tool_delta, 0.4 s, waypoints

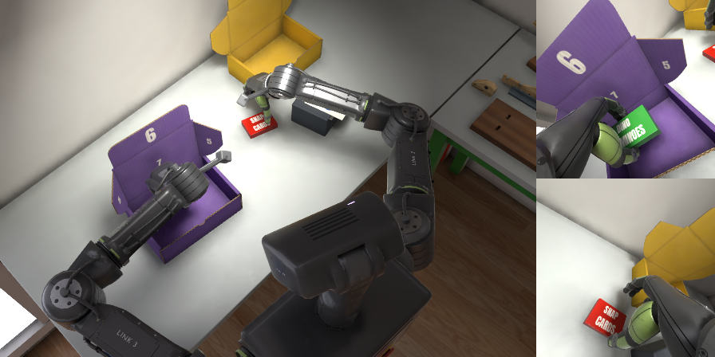R -25 1160 935, 0 100 0, -48 0 88, 80, tips 15 -1 125, 24 94 125, 6 95 125, -10 41 66, -22 39 60. L -211 1106 634, 0 100 -1, 65 -1 -76, 50, tips 15 -13 125, 23 -79 125, 6 -79 125, -10 -43 56, -22 -42 50. Base. Camera 1234, 0 85 52, 100 0 0

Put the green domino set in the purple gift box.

R501500500500500500501t500500500i500500500m500500500r500500500l500500500 L509497513500500500485t501486498i499506499m500507498r500501500l501500500 B500500500
